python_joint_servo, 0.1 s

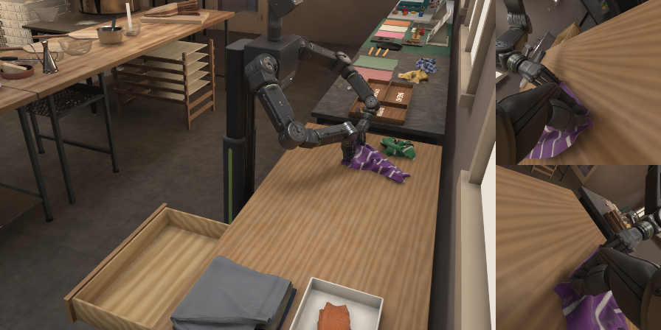R joints 41 25 -69 89 72 -56 -55, 435 9 853, 10 2 -99, -18 98 0, 0, tips 12 36 104, 18 45 106, 2 40 106, -10 38 102, -23 40 91. L joints 60 49 -93 82 118 -53 -100, 457 196 853, 10 -6 -99, 34 94 -2, 0, tips 13 -34 105, 18 -44 106, 6 -45 107, -11 -38 102, -23 -40 92. Torso joints 823. Base. Camera 747 -1843 1836, -35 80 -49, 91 41 1
right.servo_j([0.714, 0.444, -1.196, 1.552, 1.265, -0.986, -0.956])
right.gripper.move(0.000)
right.move_thumb(0.012, 0.036, 0.104)
right.move_index(0.018, 0.045, 0.106)
right.move_middle(0.002, 0.040, 0.106)
right.move_ring(-0.010, 0.038, 0.102)
right.move_little(-0.023, 0.040, 0.091)
left.servo_j([1.051, 0.862, -1.622, 1.430, 2.052, -0.927, -1.741])
left.gripper.move(0.000)
left.move_thumb(0.013, -0.034, 0.105)
left.move_index(0.018, -0.044, 0.106)
left.move_middle(0.006, -0.045, 0.107)
left.move_ring(-0.011, -0.038, 0.102)
left.move_little(-0.023, -0.040, 0.092)
torso.move(0.823)
base.move(0.000, 0.000, 0.000)

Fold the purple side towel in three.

right.servo_j([0.749, 0.463, -1.172, 1.592, 1.263, -1.026, -0.879])
right.move_thumb(0.017, 0.068, 0.086)
right.move_index(0.016, 0.023, 0.096)
right.move_middle(0.005, 0.029, 0.099)
right.move_little(-0.023, 0.041, 0.092)
left.servo_j([1.094, 0.933, -1.636, 1.567, 1.997, -0.841, -1.519])
left.move_thumb(0.017, -0.069, 0.086)
left.move_index(0.016, -0.023, 0.096)
left.move_middle(0.004, -0.032, 0.100)
